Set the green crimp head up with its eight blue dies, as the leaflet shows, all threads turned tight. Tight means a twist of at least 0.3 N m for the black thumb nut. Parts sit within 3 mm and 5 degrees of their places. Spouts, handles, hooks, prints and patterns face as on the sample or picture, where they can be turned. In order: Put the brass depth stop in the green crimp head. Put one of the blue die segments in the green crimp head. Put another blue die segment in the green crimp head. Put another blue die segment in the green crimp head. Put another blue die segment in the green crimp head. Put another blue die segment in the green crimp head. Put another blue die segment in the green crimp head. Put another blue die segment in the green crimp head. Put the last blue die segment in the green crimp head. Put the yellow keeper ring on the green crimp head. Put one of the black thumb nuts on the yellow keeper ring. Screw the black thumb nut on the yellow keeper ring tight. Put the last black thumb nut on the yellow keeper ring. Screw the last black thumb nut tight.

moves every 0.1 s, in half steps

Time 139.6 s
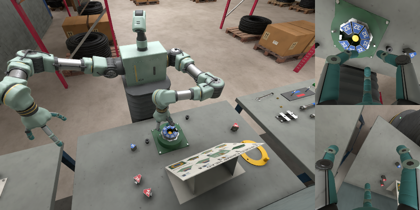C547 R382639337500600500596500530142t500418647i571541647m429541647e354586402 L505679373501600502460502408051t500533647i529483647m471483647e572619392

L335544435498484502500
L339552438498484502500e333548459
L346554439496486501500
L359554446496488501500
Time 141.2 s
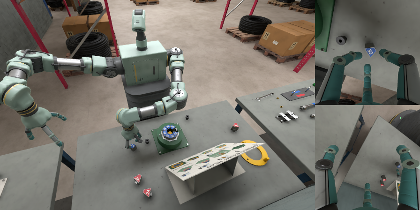C547 R382639337500600500596500530142t500418647i571541647m429541647e354586402 L464693356500600500473500404040t500541647i519489647m482489647e529630383

Li495503499m505503499
hold
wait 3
L501506504
L503516505
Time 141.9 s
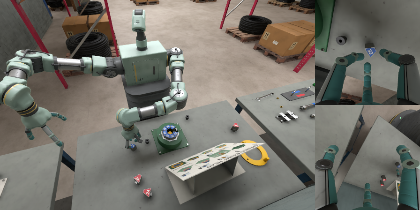C547 R382639337500600500596500530142t500418647i571541647m429541647e354586402 L464693356500600500473500404035t500541647i515491647m485491647e529630383

L503532507
L503544507
L501550504498498500500
L500546500
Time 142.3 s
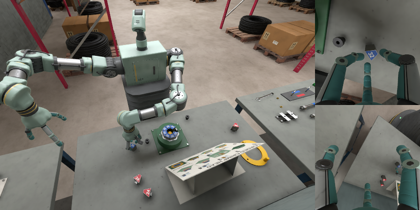C547 R382639337500600500596500530142t500418647i571541647m429541647e354586402 L464699356500600500473500404035t500541647i515491647m485491647e529633384

L500536500
L500522500
L502512500
hold
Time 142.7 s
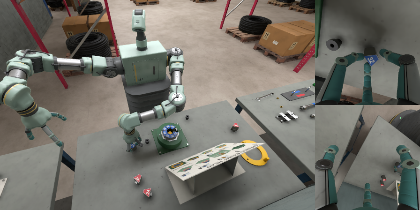C547 R382639337500600500596500530142t500418647i571541647m429541647e354586402 L464704356500600500473500404035t500541647i515491647m485491647e528637384

L502500502
hold
hold
Lt500480500
hold
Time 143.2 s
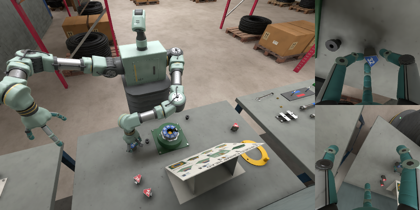C547 R382639337500600500596500530142t500418647i571541647m429541647e354586402 L464704356500600500473500404033t500538647i515491647m485491647e528637384

hold
Lt500485497
Lt500480495i499504500m500504500
Lt500476492i499507499m500507499
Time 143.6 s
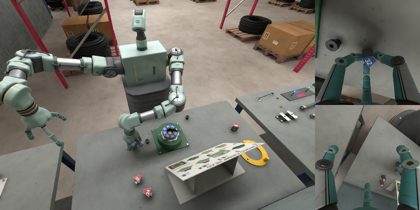C547 R382639337500600500596500530142t500418647i571541647m429541647e354586402 L464704356500600500473500404027t500525648i515487647m485487647e528637384

Lt500474489i499511498m500511498
Lt500474486i498516496m500516496
Lt500474485i498520495m501520495
hold
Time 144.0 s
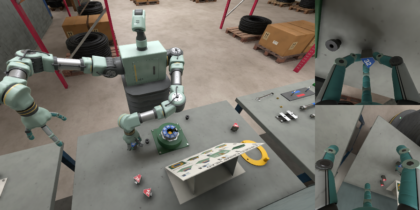C547 R382639337500600500596500530142t500418647i571541647m429541647e354586402 L464704356500600500473500404026t500523648i515487647m484487647e528637384

hold
hold
L502490502
L502478502
L502458502
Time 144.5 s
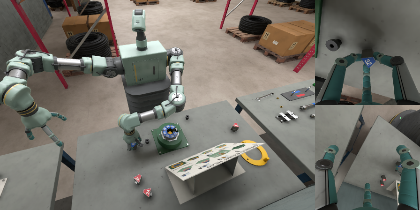C547 R382639337500600500596500530142t500418647i571541647m429541647e354586402 L464704356500600500473500404026t500524648i515488647m484488647e528636384

L506438503500502500500
L519422510500508500500
L538410515500518500500e544448494
L571412525500532500500e576446496
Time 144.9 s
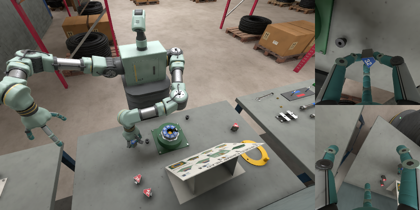C547 R382639337500600500596500530142t500418647i571541647m429541647e354586402 L465696356500600500472500404026t500524648i515488647m484488647e531630383

L604418533500544500500
L635428541500558500500
L656438547500568500500
L669450553500574500500
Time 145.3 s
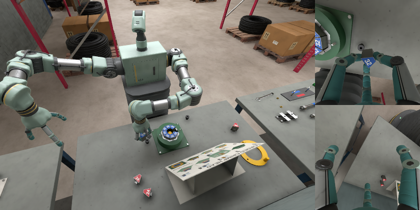C547 R382639337500600500595500530142t500418647i571541647m429541647e354586402 L483683361500600499447499415026t500524648i515488647m484488647e549622384

L675460556500576500500
L677474557500576500500
L675484556502574498500
L665494555502570498500
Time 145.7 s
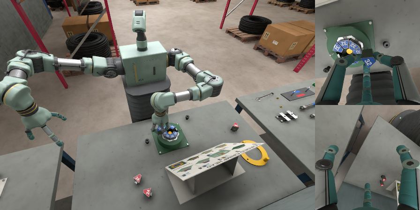C547 R382639337500600500596500530142t500418647i571541647m429541647e354586402 L509679369500600499419499442026t500524648i515488647m484488647e575615393

L647502549502564498500
L617504540500550500500
L584506528500536500500
L550502517500522500500
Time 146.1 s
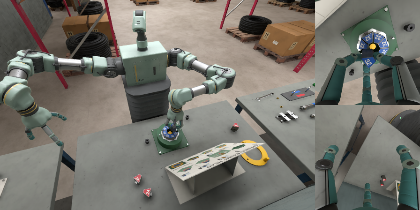C547 R382639337500600500596500530142t500418647i571541647m429541647e354586402 L528680375500600499405500468026t500524648i515488647m484488647e591612405

L524500511
hold
hold
L504496503
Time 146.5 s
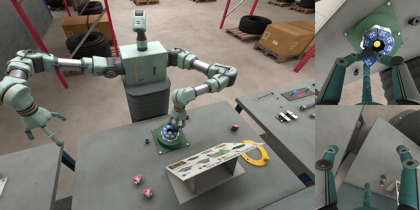C547 R382639337500600500596500530142t500418647i571541647m429541647e354586402 L531680376500600499404500473026t500524648i515488647m484488647e594612407

hold
hold
L504498503500500498500
L504502503
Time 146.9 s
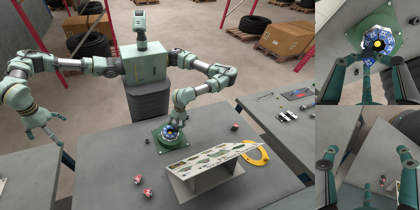C547 R382639337500600500596500530142t500418647i571541647m429541647e354586402 L531680376500600499404500473026t500524648i515488647m484488647e594612407

L504506503
L504510503500500498500
L504512503
L502512502
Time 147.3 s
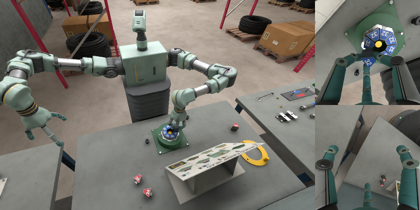C547 R382639337500600500596500530142t500418647i571541647m429541647e354586402 L532682376502600500404501473026t500524648i515488647m484488647e594612407

L500512502
L500512502
L499512504
L499512504
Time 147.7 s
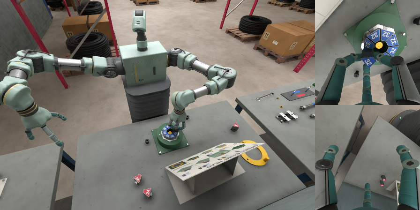C547 R382639337500600500596500530142t500418647i571541647m429541647e354586402 L532684376502600500404502473026t500524648i515488647m484488647e593614406

L499512504
L500512502
L500514502
L502514502
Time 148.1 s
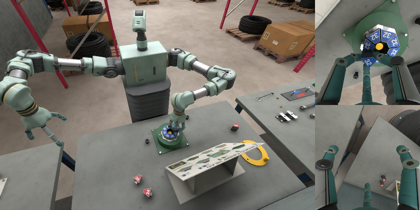C547 R382639337500600500596500530142t500418647i571541647m429541647e354586402 L532687376502600500404502473026t500524648i515488647m484488647e593615406

L502514502
L502512502e498520498
L502512502
L501512504
